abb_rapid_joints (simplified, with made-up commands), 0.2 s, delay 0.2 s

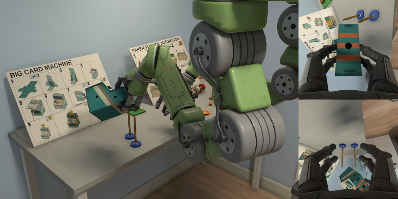R joints 12 2 36 74 85 -127 -114, 564 -136 904, 23 60 -77, -94 35 0, 59, tips 18 -38 147, 18 38 146, -18 38 147, -18 -38 147. L joints -21 -30 76 79 15 -99 28, 568 77 1021, 71 1 -71, -67 34 -66, 47, tips 19 31 146, 18 -32 146, -18 -32 146, -18 32 146. Torso joints 707. Base. Camera -249 721 1426, 68 -64 -37, -69 -72 -3
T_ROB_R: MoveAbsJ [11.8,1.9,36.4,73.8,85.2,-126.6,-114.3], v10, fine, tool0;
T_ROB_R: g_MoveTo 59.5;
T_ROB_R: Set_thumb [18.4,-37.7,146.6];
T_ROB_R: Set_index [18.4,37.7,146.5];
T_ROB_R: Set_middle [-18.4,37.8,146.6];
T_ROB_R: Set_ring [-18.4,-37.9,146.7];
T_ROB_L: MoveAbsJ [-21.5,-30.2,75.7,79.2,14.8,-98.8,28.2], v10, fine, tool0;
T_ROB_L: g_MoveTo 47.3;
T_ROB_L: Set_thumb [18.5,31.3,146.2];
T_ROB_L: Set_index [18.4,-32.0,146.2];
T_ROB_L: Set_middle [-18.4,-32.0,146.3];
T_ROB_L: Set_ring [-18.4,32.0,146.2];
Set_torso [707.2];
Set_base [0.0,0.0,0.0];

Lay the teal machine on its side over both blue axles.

T_ROB_R: MoveAbsJ [11.8,1.9,36.4,73.8,85.3,-126.7,-114.3], v10, fine, tool0;
T_ROB_R: g_MoveTo 59.7;
T_ROB_R: Set_thumb [18.4,-38.0,146.7];
T_ROB_R: Set_index [18.4,38.0,146.5];
T_ROB_R: Set_middle [-18.4,38.4,146.6];
T_ROB_R: Set_ring [-18.4,-38.5,146.6];
T_ROB_L: MoveAbsJ [-26.1,-26.5,75.3,77.2,13.5,-102.4,1.2], v100, fine, tool0;
T_ROB_L: g_MoveTo 32.4;
T_ROB_L: Set_thumb [18.5,21.7,143.9];
T_ROB_L: Set_index [18.4,-18.4,143.1];
T_ROB_L: Set_middle [-18.4,-17.7,142.9];
T_ROB_L: Set_ring [-18.4,18.4,143.0];
Set_base [0.1,-0.1,0.0];
